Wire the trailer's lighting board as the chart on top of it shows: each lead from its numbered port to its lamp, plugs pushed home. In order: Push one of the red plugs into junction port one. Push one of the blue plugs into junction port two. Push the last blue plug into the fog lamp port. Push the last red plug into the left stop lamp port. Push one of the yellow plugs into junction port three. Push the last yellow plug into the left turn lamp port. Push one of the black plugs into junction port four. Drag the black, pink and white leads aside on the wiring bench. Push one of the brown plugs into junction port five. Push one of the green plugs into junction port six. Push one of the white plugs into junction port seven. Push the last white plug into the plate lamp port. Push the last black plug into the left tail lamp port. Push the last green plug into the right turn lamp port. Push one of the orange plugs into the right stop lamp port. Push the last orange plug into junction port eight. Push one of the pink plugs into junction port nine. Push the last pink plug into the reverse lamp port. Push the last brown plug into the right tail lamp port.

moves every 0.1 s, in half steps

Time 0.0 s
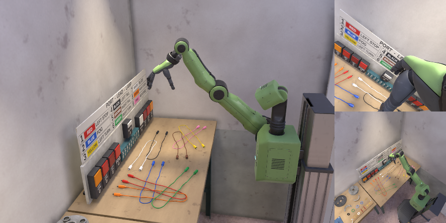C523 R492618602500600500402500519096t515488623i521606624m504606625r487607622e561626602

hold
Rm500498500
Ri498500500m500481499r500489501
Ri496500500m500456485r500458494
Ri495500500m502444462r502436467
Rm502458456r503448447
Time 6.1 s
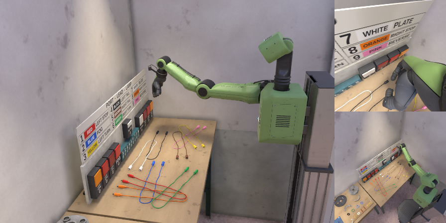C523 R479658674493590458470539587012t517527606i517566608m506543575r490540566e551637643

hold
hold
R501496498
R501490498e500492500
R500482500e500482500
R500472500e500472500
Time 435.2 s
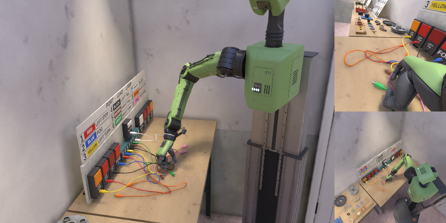C523 R497716575523594476422503438012t517527606i518567608m507543574r490540566e530611636

hold
hold
hold
hold
R499500497
R499498497
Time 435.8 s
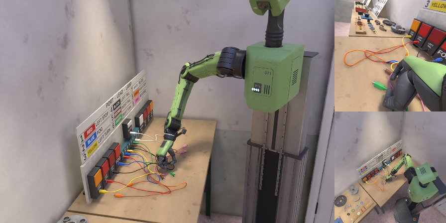C523 R497716575523594476421503438012t517527606i518567608m507543574r490540566e530611636

hold
hold
hold
R505504492496500502500
R512506484495502504500
R514508481495504504500
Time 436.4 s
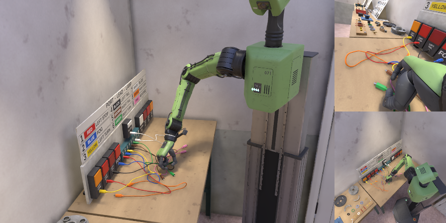C523 R498716573522594474421501439012t517527606i518567608m507543574r490540566e532613636

R514512481494504506500
R510518485496508507500
R505524492501510506500
R502524497504510505500
R501522498504510505500
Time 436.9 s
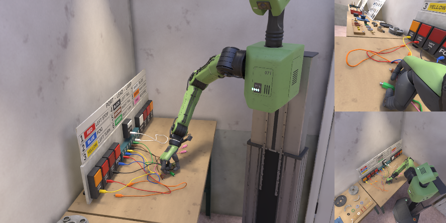C523 R500722570515595471417496445012t517527606i518567608m507543574r490540566e542622635

R500518500503508502500
R500512500
R500506500502502501500
hold
Rt500499501
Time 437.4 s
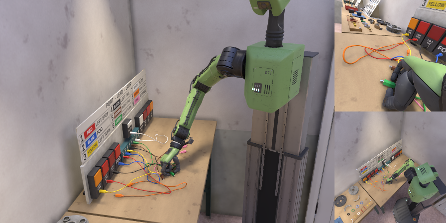C523 R500724570512595473415496448012t517528605i518567608m507543574r490540566e545626635

hold
Rt500503502i500496500
R500504500t500504501i500495500
R500506500i500495500
R498506499500502500500i500495500
R498506499t500502501i501495500
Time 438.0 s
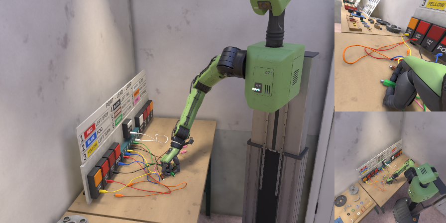C523 R500724570512595473414496449006t518531605i518561608m507543574r490540566e545626634

Rt500502501i501495500
Rt500503501i501495500
Rt500499501i500499499
R499504502t500503500i500496498m500500499r500500499
R499498502500498500500t500506498i501493496m500500497r500500497
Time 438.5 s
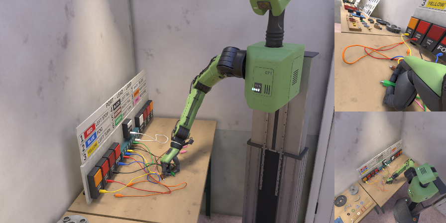C523 R500724570512595473414496448003t518532605i518558608m507543574r490540566e545626634

R500492500498496499500t500508498i501491496
R500482500495492497500t500506498i501493497m500500497r500500497
R500472500493488496500t500504498i501495498m500500497r500500497
R500466500492484495500t500503499i501496499m500500497
R500466500493482493500m500500497r500500497
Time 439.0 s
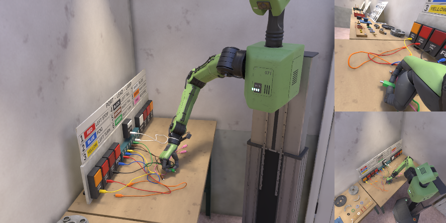C523 R500718570519593469420496440001t518533607i519557608m507543569r490540561e538619636

R500470500493484493500m500500497
R501476498493488493500t500503498r500501498
R500486500
R500494500498498499500m500501499r500501499
hold
hold
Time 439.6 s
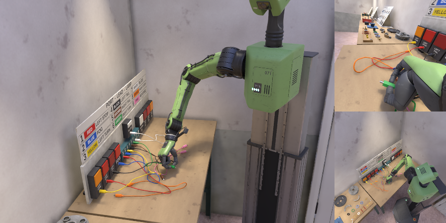C523 R500714569525591467425497434002t518533607i519557609m507544565r490542558e532613636

R508494495497496501500t500504498i500494497
R516488489494492499500t500508496i501491495
R527482484489486495500t501510495i502489494m500500499r500501499
R536478480486484496500m500501498
R546478479483486494500t501511494i502489494r500501498
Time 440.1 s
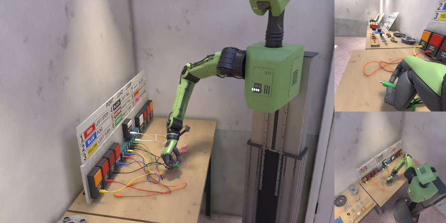C523 R506710566530588463431493428001t517533607i519556608m507544564r490542557e532612636

R554476482481488493500
R552478485484492492500m500500499
R544482490485496493500
R533486492487498494500
R523490493492498495500
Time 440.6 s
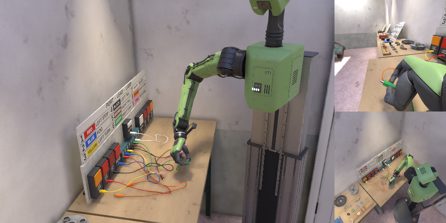C523 R519705562538580453435486425001t518534607i519556608m507545563r490543556e536612639

R512494496497498498500
hold
hold
hold
B493500491
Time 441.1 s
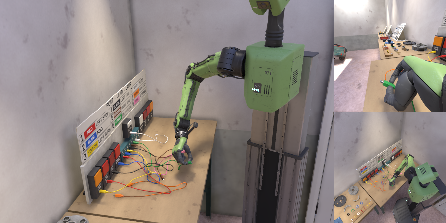C523 R520704562539579452436485425001t518534607i519556608m507545563r490543556e537612639

B481500476
B469501460
B459502446
R506500509 B452503437
B449503434
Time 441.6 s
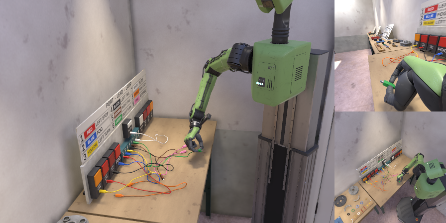C523 R538704594529578445423485438001t518534607i519556608m507545563r490543556e564612663

B450503436
B454503441
B461502450
B471501464
R496500495 B483501479
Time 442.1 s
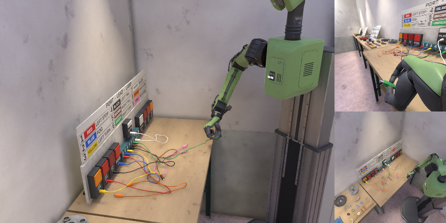C523 R563704622518578441413485454001t518534607i519556609m507545563r490543556e604612686

B496500491
R493500493 B509500490
B520500478
B529499463
R499502502 B538499451
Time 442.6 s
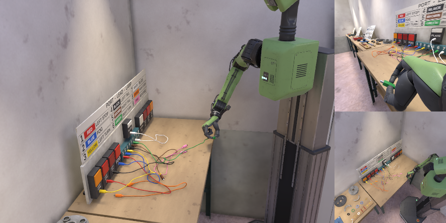C523 R558704624513579440409485461001t518534606i519556609m507545563r490543556e607612686

B546498442
R498502499 B552497434
R498502499 B556496428
B560496426
B561496425
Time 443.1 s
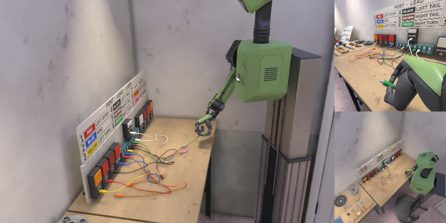C523 R544704633497579438402485486001t518534606i519556609m507545563r490543556e608612681

B560496425
B558496428
B554496433
B548497441
B541498451
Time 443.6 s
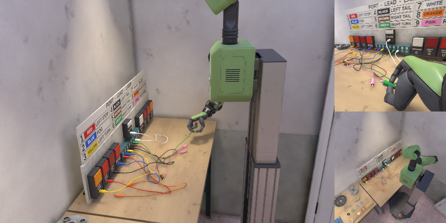C523 R534704646482579441402486511001t518534606i519556609m507545563r490543556e608612675

B533498462
B523499472
R501498498 B512499486
hold
hold
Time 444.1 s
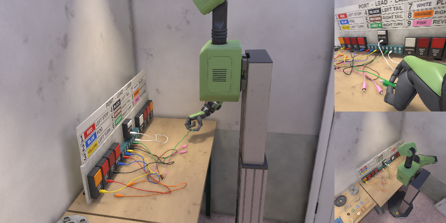C523 R531704650478579442403486518001t518534606i519556609m507545563r490543556e607612674

hold
hold
hold
R474486507502494501500 B500500500
R448470515503488502500
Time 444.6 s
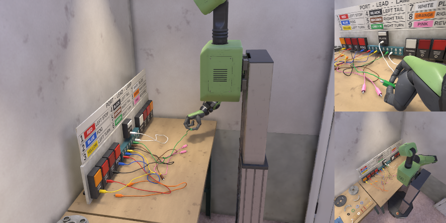C523 R528702651479579442402485515001t518534606i519556609m507545563r490543556e605611675

R422458527509484501500
R405454535514484500500
R400458543520494498500
R404466551523506498500t501511494i503488492
R413476563527520495500t501514493i503486490
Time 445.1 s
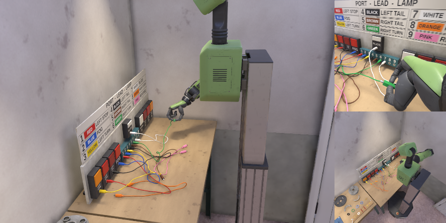C523 R502691664483588455401485508001t518534606i518556609m507545563r490543556e586602688

R423484577529534495500t501516492i503484489
R435492589528550496500t501518490i504482487
R449496596525562497500t502520488i504480485
R465498596522568499500t502522486i504479483
R478500595515572502500
